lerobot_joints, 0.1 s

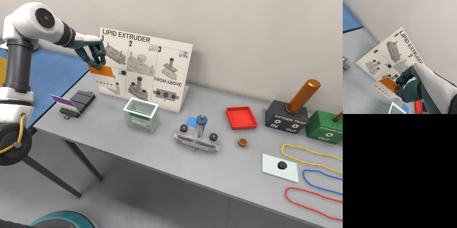R joints 44 12 81 -14 -91 4, 589 -404 242, -11 -28 -95, 94 -34 0, 0, tips 14 39 124, 24 51 126, 6 52 125, -10 43 56, -22 42 51. Torso joints 392. Base. Camera 42 -643 637, 63 -4 -78, -3 -100 2
{"j1.pos": 43.6, "j2.pos": 12.2, "j3.pos": 81.3, "j4.pos": -13.8, "j5.pos": -91.0, "j6.pos": 4.0, "grip.pos": 0, "thumb_x.pos": 14.5, "thumb_y.pos": 39.3, "thumb_z.pos": 123.7, "index_x.pos": 23.5, "index_y.pos": 51.5, "index_z.pos": 125.6, "middle_x.pos": 5.9, "middle_y.pos": 52.4, "middle_z.pos": 124.8, "ring_x.pos": -9.9, "ring_y.pos": 42.9, "ring_z.pos": 55.7, "little_x.pos": -21.9, "little_y.pos": 41.8, "little_z.pos": 50.5, "t1.pos": 392.3, "forward.pos": 0.0, "left.pos": 0.0, "turn_left.pos": 0.0}

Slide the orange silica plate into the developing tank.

{"j1.pos": 39.6, "j2.pos": 20.3, "j3.pos": 87.1, "j4.pos": -6.6, "j5.pos": -92.7, "j6.pos": 3.6, "grip.pos": 0, "thumb_x.pos": 15.9, "thumb_y.pos": 49.5, "thumb_z.pos": 120.0, "index_x.pos": 22.3, "index_y.pos": 46.1, "index_z.pos": 123.6, "middle_x.pos": 5.8, "middle_y.pos": 47.9, "middle_z.pos": 122.7, "ring_x.pos": -10.0, "ring_y.pos": 43.1, "ring_z.pos": 55.6, "little_x.pos": -21.4, "little_y.pos": 41.4, "little_z.pos": 50.8, "t1.pos": 392.3, "forward.pos": 0.1, "left.pos": -0.1, "turn_left.pos": 0.0}
